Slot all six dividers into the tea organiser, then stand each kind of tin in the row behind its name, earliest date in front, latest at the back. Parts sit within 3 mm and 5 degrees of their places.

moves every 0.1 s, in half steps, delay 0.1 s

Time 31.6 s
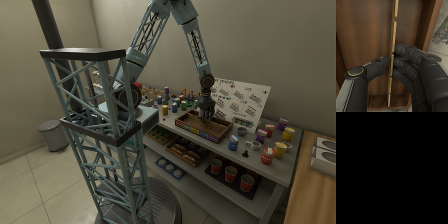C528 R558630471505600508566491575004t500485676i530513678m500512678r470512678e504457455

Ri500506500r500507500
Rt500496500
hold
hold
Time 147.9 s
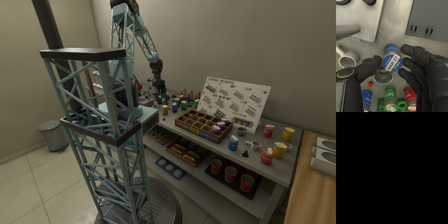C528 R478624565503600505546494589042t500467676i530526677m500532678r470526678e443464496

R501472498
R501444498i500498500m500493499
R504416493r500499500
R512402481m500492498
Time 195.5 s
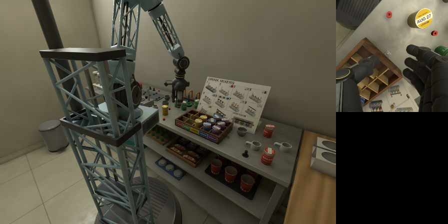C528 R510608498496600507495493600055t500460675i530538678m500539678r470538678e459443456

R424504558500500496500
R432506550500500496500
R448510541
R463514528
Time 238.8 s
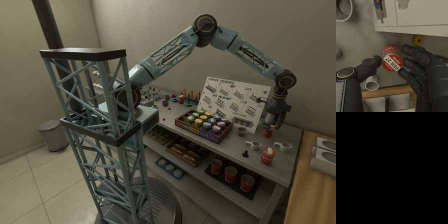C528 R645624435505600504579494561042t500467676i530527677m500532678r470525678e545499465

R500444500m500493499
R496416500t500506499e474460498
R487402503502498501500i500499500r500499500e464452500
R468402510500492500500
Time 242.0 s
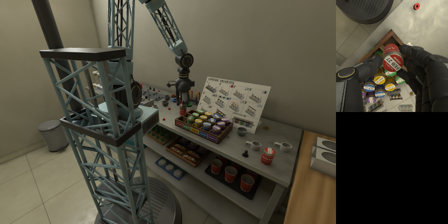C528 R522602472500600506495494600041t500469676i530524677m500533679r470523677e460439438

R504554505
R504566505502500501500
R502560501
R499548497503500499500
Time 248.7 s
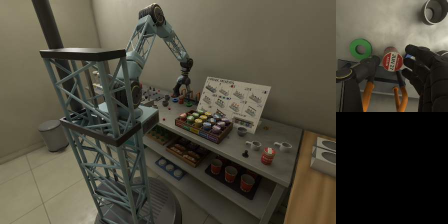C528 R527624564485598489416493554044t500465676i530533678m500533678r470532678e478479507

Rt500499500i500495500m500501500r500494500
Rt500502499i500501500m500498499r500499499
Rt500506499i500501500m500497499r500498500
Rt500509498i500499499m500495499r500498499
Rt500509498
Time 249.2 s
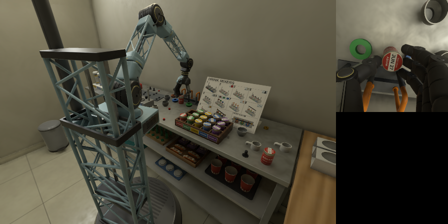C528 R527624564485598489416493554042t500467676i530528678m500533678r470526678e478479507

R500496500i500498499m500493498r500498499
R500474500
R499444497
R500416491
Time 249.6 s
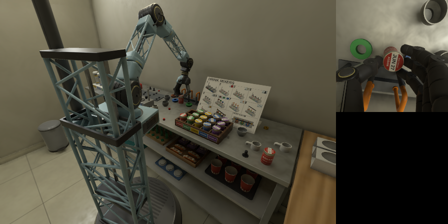C528 R527620564485598489416493554041t500469676i530526677m500534678r470524677e477476505

R501402480498502499500
R502408456498514499500
R504426430500526500500
R509452408500532500500
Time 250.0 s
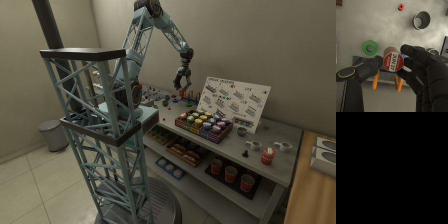C528 R527601558486598490420494559041t500470676i530526677m500534678r470524677e473464492

R509474399499536502500e486454439
R508490396499538502500e488462444
R509496395499538502500e492466444
R508498392499538502500e495468444
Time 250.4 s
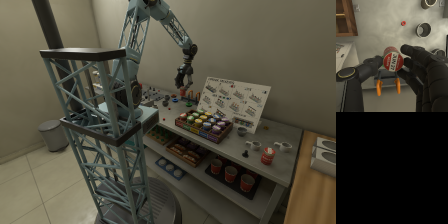C528 R529596536483598495439493579041t500470676i530526677m500534678r470524677e470455479

R507500394500538500500e495470444
R507500394498538499500e494472445
R510500393497538501500e496474446
R509500395499536502500e498476447
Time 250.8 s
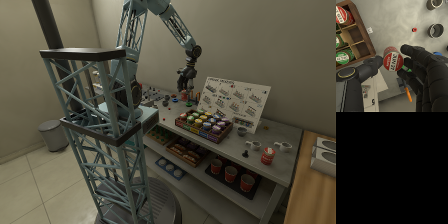C528 R531596513482598501463493593041t500470676i530526677m500534678r470524677e469449467

R508502396500536500500e497478449
R506506400500534500500e499484454
R505514411498530499500
R505522433498520499500
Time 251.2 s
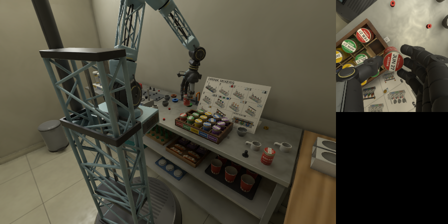C528 R532597491483598506489492599041t500470676i530526677m500534678r470524677e469445457

R504526457
R504518479497502501500
R501506494
hold
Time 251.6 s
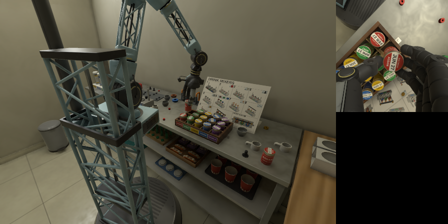C528 R533601483483598506496493600041t500470676i530526677m500534678r470524677e471446457

hold
R503528499501500498500
R504554497504500497500
R503566499
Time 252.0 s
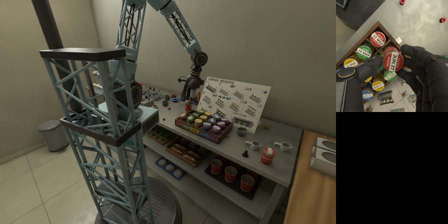C528 R533605483484598507496493600041t500470676i530526677m500534678r470524677e475448460

R503562499503500499500
R500552500
R500540500
R500528500
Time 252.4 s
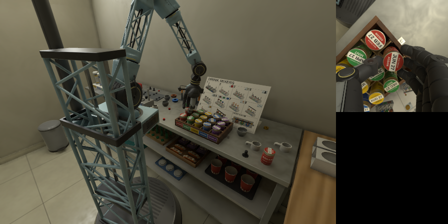C528 R533618483484598508496491600041t500470676i530526677m500534678r470524677e483453467

R500522500
R500512500
hold
hold
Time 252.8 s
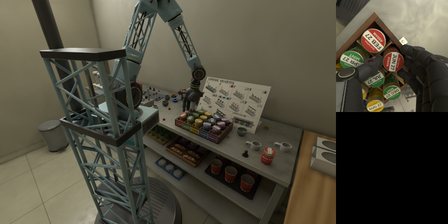C528 R533621483484598508496491600041t500470676i530526677m500534678r470524677e485454469

Rt500503499m500495499
Rt500501500m500499500
Rt500499500i500501500m500501500r500501500
Rt500499500
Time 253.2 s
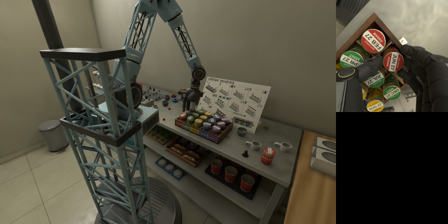C528 R533621483484598508496491600042t500469676i530526677m500535679r470524677e485454468

Rt500499500i500502500m500501500r500502500
Rt500498500i500502500m500501500r500502500
Rt500494500i500506500m500505500r500506500
Rt500491500i500510501m500507500r500512501
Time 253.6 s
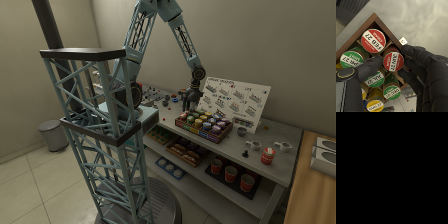C528 R533621483484598508496491600046t500467676i530528677m500536679r470526677e485454468

Rt500493500i500509501m500505500r500511501
Ri500506501m500502500r500508501
Ri500503500m500499499
Rm500498499
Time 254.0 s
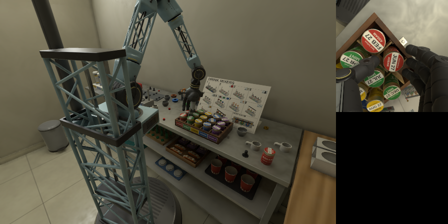C528 R533621483484598508496491600057t500460676i530538678m500541678r470538678e485454468

R499500502m500497500r500501500
Ri500501500
hold
R501500503
R502484501e486494497
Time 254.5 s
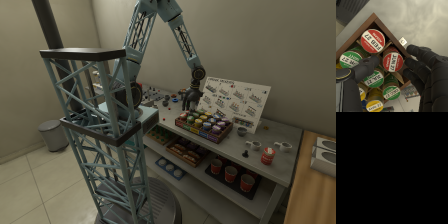C528 R533621484484598508496491600055t500460676i530538678m500538678r470538678e485454469

R502456496e467480481
R514442478
R538446448
R560464427499500497500
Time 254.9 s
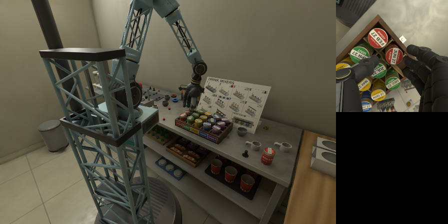C528 R537611478485598508495491599055t500460676i530538678m500538678r470538678e480450462

R566480419
R566492419499500497500
R569498418498502495500e539512493
R570500416e539514493
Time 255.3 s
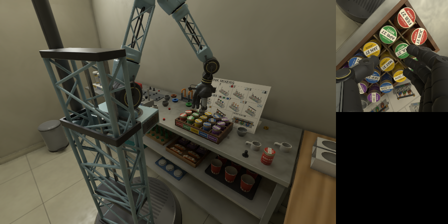C528 R552608461487599508496491600055t500460676i530538678m500538678r470538678e487450457

R567500417498500495500e545514491
R567500417498500495500e547514488
R567500417498500495500e548516486
R567500417498500495500e548520484
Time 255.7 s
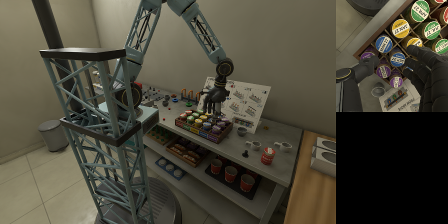C528 R566608443490599508495492600055t500460676i530538678m500538678r470538678e497454455

R569500418498500495500
R567500417498500495500
R567500417
R567500417498500495500
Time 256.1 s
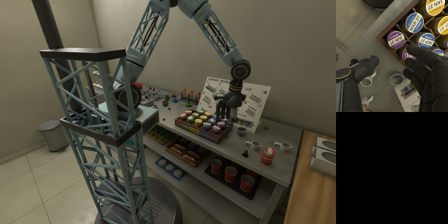C528 R581608425493599507495492600055t500460676i530538678m500538678r470538678e509458450

R566500419e550524476
R566498419498502495500e550528476
R567500417498502495500e550528472
R567500417499500493500e550530467
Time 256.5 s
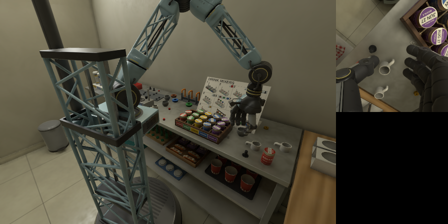C528 R595608408496600507496493600055t500460676i530538678m500538678r470538678e520464444

R567500417
R562502422498500495500
R560504427
R549508440500500496500
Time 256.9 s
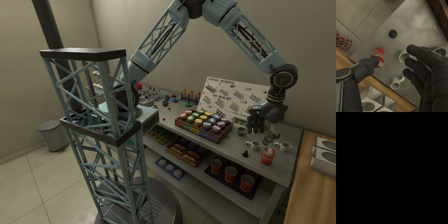C528 R609609391499600506495494600055t500460676i530538678m500538678r470538678e531471436

R536514456e533528479
R523512472
R510506489
hold
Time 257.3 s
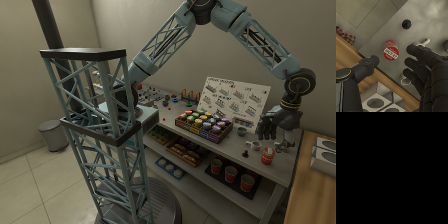C528 R615611384500600507495493600055t500460676i530538678m500538678r470538678e536476432

hold
hold
R499522502
R499542502
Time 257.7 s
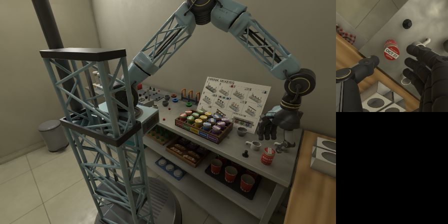C528 R614613384500600507495493600055t500460676i530538678m500538678r470538678e536476432

R499550502
R501542503
R499534502
R500526500
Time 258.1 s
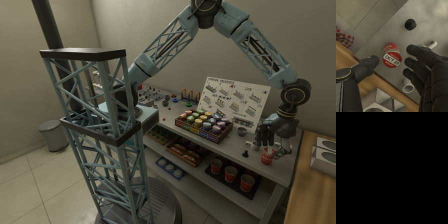C528 R614622384500600507495493600055t500460676i530538678m500538678r470538678e540480431

R500514500
hold
hold
hold
Rt500504500i500497500m500496500r500496500
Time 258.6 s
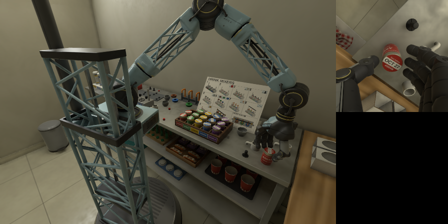C528 R614624384500600507495493600055t500460676i530538678m500538678r470538678e541481431

Rt500507500i500493500m500493500r500493500
Rt500510500i500490500m500490500r500490500
Rt500511500i500489500m500489500r500489500
Rt500501500i500495500m500499500r500495500
Rt500499500i500495500r500496500
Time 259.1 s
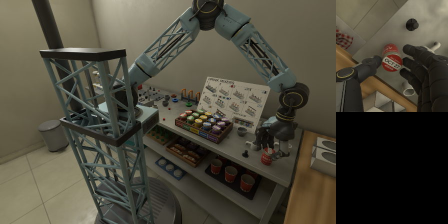C528 R614624384500600507495493600042t500467677i530528678m500532679r470527678e541481431

Rt500504499i500501500m500495499r500500499
Rt500508498i500500499m500494498r500498499
Rt500510497i500499499m500493498r500498499
hold
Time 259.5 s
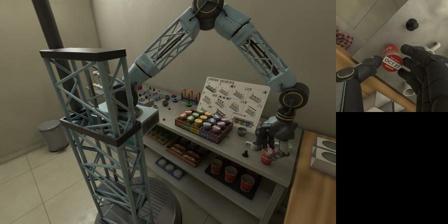C528 R614624384500600507495493600042t500467676i530526677m500532679r470525677e541481431

R500484500t500507498m500492498
R500458500m500491498
R496430503e469468516
R493408510
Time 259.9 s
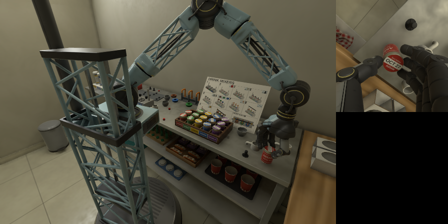C528 R614618384500600507495493600041t500469675i530525677m500533679r470524677e537477432

R483404529
R467416548
R453440570
R446466585e431456543
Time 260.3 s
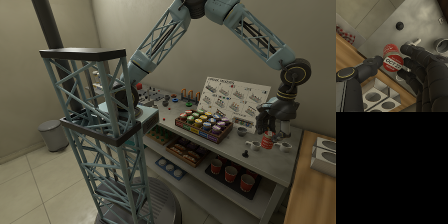C528 R609600392501600507495494600041t500469675i530525677m500533679r470524677e523465437

R440484591
R438496594
R439498593
R439500593
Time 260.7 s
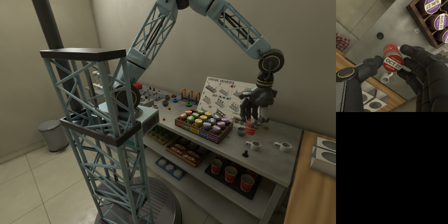C528 R597597411501600506495494600041t500469675i530525677m500533679r470524677e509457445

R439500593e442476531
R439500593
R440500595
R439500593
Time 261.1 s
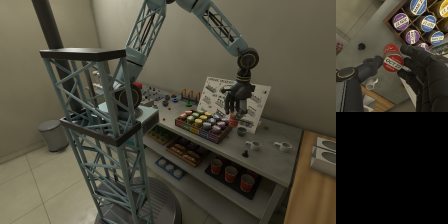C528 R584597432501600506495494600041t500469675i530525677m500533679r470524677e496452450

R440500591
R439500593
R439500593e449486517
R439500593e451488518
